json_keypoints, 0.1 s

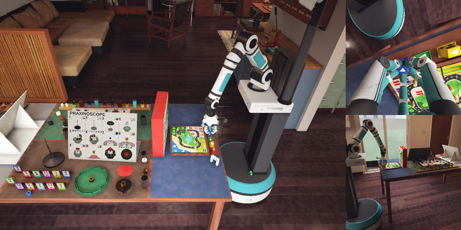R 411 221 825, -8 -7 -99, 97 22 -10, 19, tips 0 -18 146, 18 -5 145, 12 14 145, -9 12 145, -18 -6 145. Base. Camera 714 1437 1880, -3 -80 -60, -100 2 2
{"arm": {"points": [420.9, 228.8, 943.8, 392.3, 216.5, 826.3, 429.8, 225.2, 822.7], "thumb": [0.0, -18.4, 146.2], "index": [18.4, -5.2, 144.7], "middle": [11.6, 14.2, 145.1], "ring": [-8.9, 12.2, 144.6], "little": [-17.9, -6.1, 144.9]}, "base": [0.0, 0.0, 0.000]}

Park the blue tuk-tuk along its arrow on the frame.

{"arm": {"points": [416.2, 243.3, 940.5, 400.9, 220.7, 823.1, 423.8, 223.4, 821.9], "thumb": [0.0, -5.9, 139.6], "index": [9.3, -7.3, 140.7], "middle": [12.3, 11.2, 144.0], "ring": [-9.8, 6.1, 142.1], "little": [-8.8, -7.1, 140.8]}, "base": [0.0, 0.1, 0.000]}
